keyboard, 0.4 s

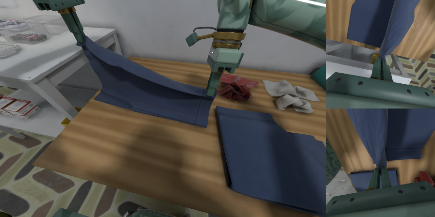R 148 226 263, -4 97 -25, 19 25 95, 7. L -265 120 401, -1 100 2, -20 2 -98, 4. Base. Head 12 50. Camera 1125, 0 77 64, 100 0 0

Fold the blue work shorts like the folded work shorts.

R> a7 r13 s26 i3 l1 L> a13 r20 s50 x4
